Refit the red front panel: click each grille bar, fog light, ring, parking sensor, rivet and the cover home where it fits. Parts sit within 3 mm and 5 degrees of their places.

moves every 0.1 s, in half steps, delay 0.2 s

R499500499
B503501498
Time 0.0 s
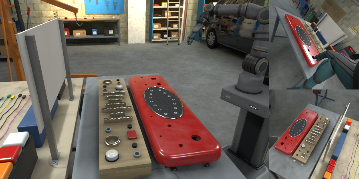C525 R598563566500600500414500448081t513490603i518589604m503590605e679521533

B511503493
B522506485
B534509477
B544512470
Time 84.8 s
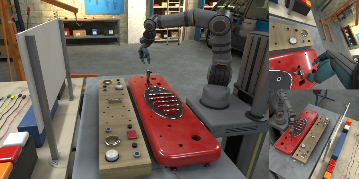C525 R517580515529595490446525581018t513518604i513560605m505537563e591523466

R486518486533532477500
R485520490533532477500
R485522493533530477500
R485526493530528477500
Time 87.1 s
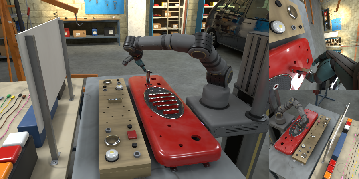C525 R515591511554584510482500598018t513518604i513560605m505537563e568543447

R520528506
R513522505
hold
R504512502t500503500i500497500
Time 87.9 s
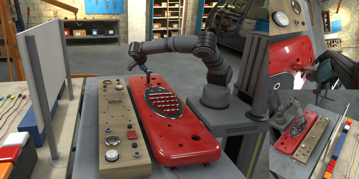C525 R519597512553584511480499598013t513521604i513557605m505537559e570543445

Rt500504500i500495500
Rt500504500i500495500
Rt500499500i500494500
Ri501494500
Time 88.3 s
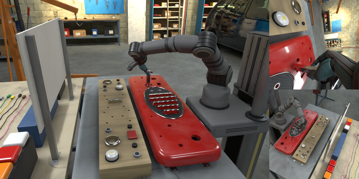C525 R519597512553584511480499598007t513525605i513552606m505537559e570543445

Rt500503499i500497499
Rt500509498i501493497m500500502
Rt501514497i502488495m500500499
Rt501515496i502486495m500500498
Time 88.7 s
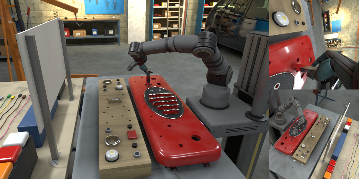C525 R519597512553584511480499598005t513525604i513549606m505537559e570543445

Ri502487495m500500498
Ri502488495m500500498
Rm500500498
Rt502515495m500500498
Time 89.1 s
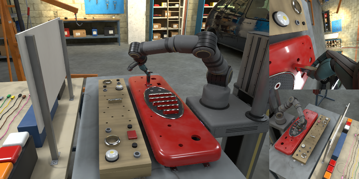C525 R519597512553584511480500598004t512526605i513547605m505537556e570543445

hold
hold
R501492501499498501500
R501478501496496504500
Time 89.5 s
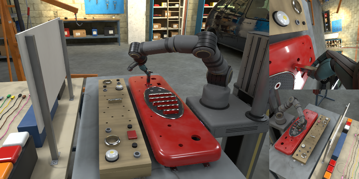C525 R519597512553584511480500598003t512527604i513548605m506538554e570543445

R498474504488490511500
R497476508478484518500t502511497i502489496m500500499
R494484511473478523500t502507498i501493498
R493490513468476528500t502506498i501494498
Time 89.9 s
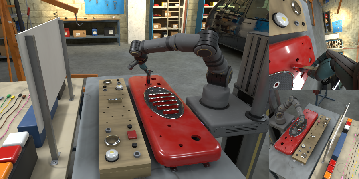C525 R519595512551585510478501598003t512527604i513548605m506538553e572541446

R493494513468476528500i501494498m500500501
R491496514468476528500t501506498
R491498514468476528500
R490498512470474529500
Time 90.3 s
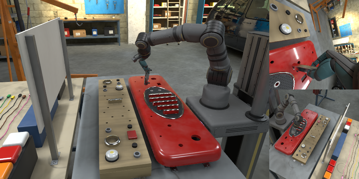C525 R518593514537593500463514592004t513526604i513549605m506538553e581530455

R491498514468474530500
R490498515470474529500
R490500515468476528500e546474583
R490502515468476528500e539482579
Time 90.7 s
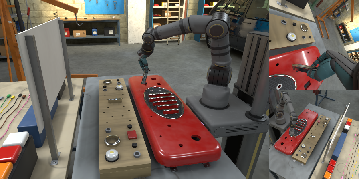C525 R516593515524597490450521584004t513526604i513549605m506538554e588525463

R490504512468476528500e539488582
R491506514468476528500
R491508514468474528500
R491512514467474529500
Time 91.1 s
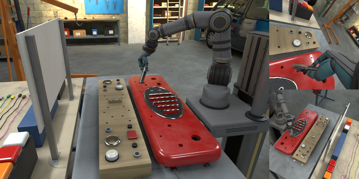C525 R514593517510596474434526570004t513526604i513549605m506538554e596521479

R493514513468474530500
R494514511468476530500
R494516508470476529500
R496516507468476528500
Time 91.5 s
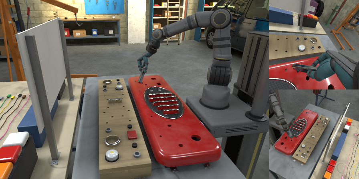C525 R513594518502591460422527557004t513526604i513549605m506538554e601522491

R496518507468476528500t500507498m500500501
R496518507468476528500
R497518506468476528500
R497518506468474528500
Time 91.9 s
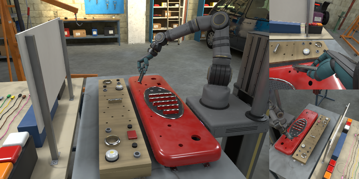C525 R512597519494583444412522542004t513526604i513549605m506538554e608528509

R498518504468474528500
R497520506468476528500
R498520504468476528500
R497520503470476526500
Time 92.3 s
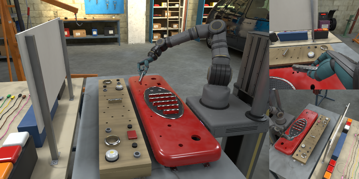C525 R512599520492571430404514525004t513527604i513549605m506538555e612540525

R499524501477482522500
R499526501486490514500
R499520499
R499512499
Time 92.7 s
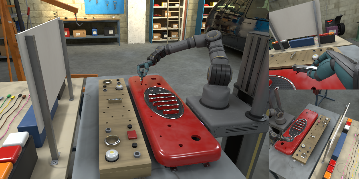C525 R511603520492556418401501511004t513527604i513549605m506538555e614557537

hold
hold
hold
hold
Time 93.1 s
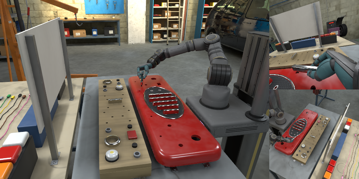C525 R511605520492554416400500510004t513527604i513549605m506538555e614559538

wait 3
R499500499
hold
hold
R510498510500498500500
R522496523499494499500
R543496545500484497500
R557498559499472496500
R565500568500462494500
R568500571499458493500t500508498i501493498
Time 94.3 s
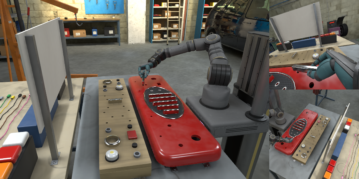C525 R516604524496554416400500505004t513527604i513549605m506538555e615560538

R565504568499462493500t500509498i501491497m500500499
R559508562499468493500t501510497i502490496
R544514546499478496500t501511497i502488496
R529516530t502513496i502487495m500500499
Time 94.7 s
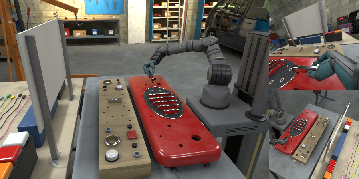C525 R526604534513554417401503487004t512527604i513549606m506538554e612563540

R514514514
Rt502509497i502491497
R500502500500498500500t501506499i501495499
Rm500500501
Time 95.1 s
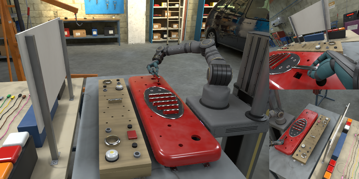C525 R532607540521553418403505478003t512527604i513548605m506538553e610566542

R499500499i501494498
hold
hold
R499502499
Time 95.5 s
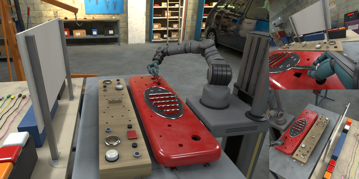C525 R532607540522553418403505477004t512527604i514549606m506538554e609567542

R499506499
R499512499
R499514499
R499516499
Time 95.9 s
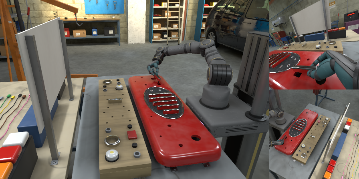C525 R532607540522553418403505477004t512527605i514549606m506538554e609567542

R500514500
R499516501
R499516501
R499516499
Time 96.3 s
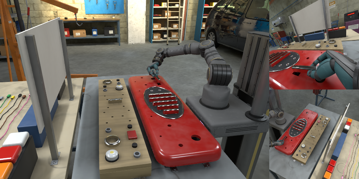C525 R532610540522553418403504477004t512527605i514549606m506538554e609568542

R499516499
R499514499
R499514499
R499510499
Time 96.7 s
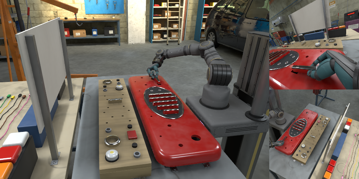C525 R532613540522553418403504477004t512527605i514549606m506538554e609570543

Rt501507498m500500501
R499498499t501509497i500492497
Rm500500499
hold
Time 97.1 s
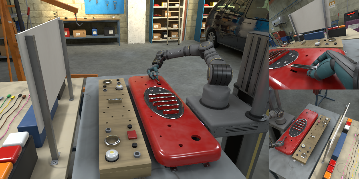C525 R532614540522553418403504477004t514527605i514549605m506538555e609570543

hold
hold
hold
Rt501505499i501495499
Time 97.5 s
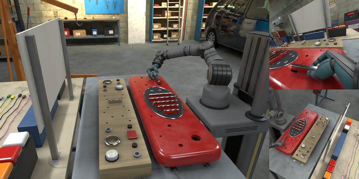C525 R532613540522553418403504477004t513527604i513549605m506538553e609570543

Rt500501500i500499500
Rt500499500i500501500
R499502499t500499500i500501500
Rt500498500i500502500
Rt500498500i499503500
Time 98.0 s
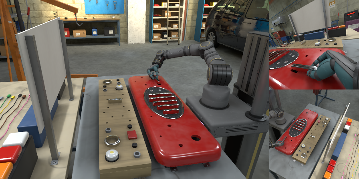C525 R532613540522553418403504477006t513526605i513550606m506538553e609570543

Rt500493500i499509500m500500502
Rt500494500m500498504
Rm500499506
Rm500500504
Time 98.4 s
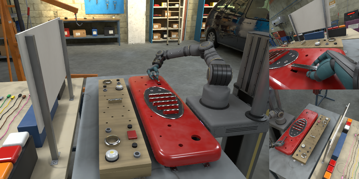C525 R532614540522553418403505477013t513521605i512556606m506537554e609570543

Rm499500504
Rm499500502
Rm500500502
Rm500500502
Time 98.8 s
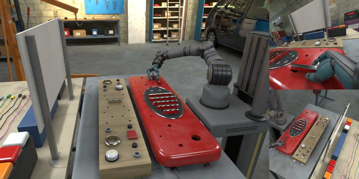C525 R532614540522553418403505477017t513518605i512560606m505536560e609570543

R499492501501500499500t500497500i501503500
R497478506503500500500t500493500i501507500
R497462508511500503500i500507500
R497454506522500506500
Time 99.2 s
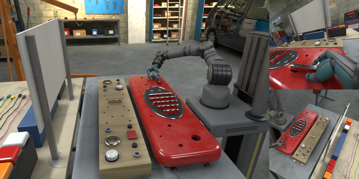C525 R532613540522553418403505477018t513518605i513561606m505536562e609570543

R499454501532498511500
R499458496534498509500t500499500
R500466494527498508500
hold
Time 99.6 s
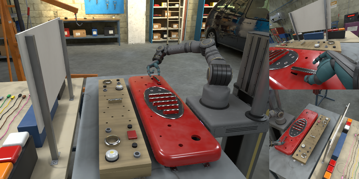C525 R532607542520563425403504477028t513512605i513568606m505536562e611563540

R500488497507500502500
hold
hold
hold
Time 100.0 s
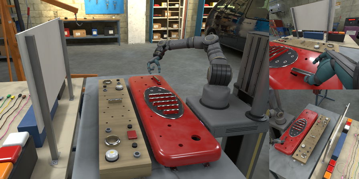C525 R532603541519570431403504477028t513511605i513568606m505536562e612560539

hold
Rt500498500i500502500m500500502
Rt500492501i501509501m499502515
Rt500485500i503514500m498518533
Rt500482499i505515499m499538538
Rt500486498i503512498m499546526
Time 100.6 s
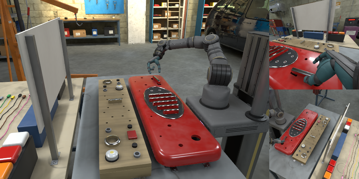C525 R532603541519571432403504477032t513509605i513571606m505536567e613559539

Ri502507498m500536509
Rm500520501
hold
R499500499t500501500i501500500m500499499
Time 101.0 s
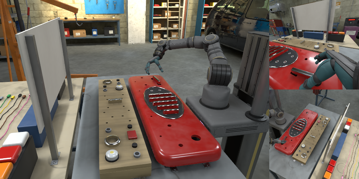C525 R532603541519571432403504477081t513490603i517587605m503584606e613559539

R500500494508500503500t500507501i500495500m500491499
R502498490520498506500t500512501i500490500m500489500
R503496486531498509500t500514500m500487500
R503496483535498511500t500512500m500488500
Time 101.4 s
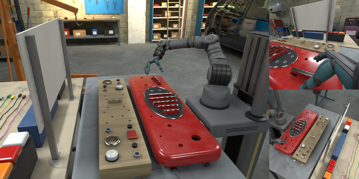C525 R532603541519571432403504477079t513492604i518583606m503585605e613559538

R503498483536498512500t500512500i500494499m500488500
R503498483538498511500t500514500i500490499m500488500
R505498482537498509500t500513500i500489500m500488500
R505498482537498509500t500510500i500488500m500495500
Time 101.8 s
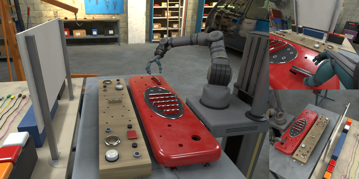C525 R533603539515583446403502477051t513508604i517573606m503569605e617553535

R503500480535498511500t500502500i500493500m500495500
R503502483535498511500t500503500i500495500
R503502483536498512500t500501500m500499500
R503502483535498511500t499500500m500499500
